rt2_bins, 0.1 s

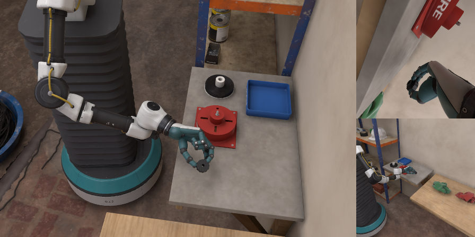R 418 -582 937, 31 -93 -19, 94 33 -8, 26, tips 14 25 124, 23 63 125, 6 67 125, -10 41 63, -22 40 56. Base. Camera 319 -1198 1884, 3 64 -77, 100 -3 1

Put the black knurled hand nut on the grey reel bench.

0 131 127 119 129 125 125 226 128 128 128 128 128 128 128 128 128 128 128 128 128 128 128 128 128 128
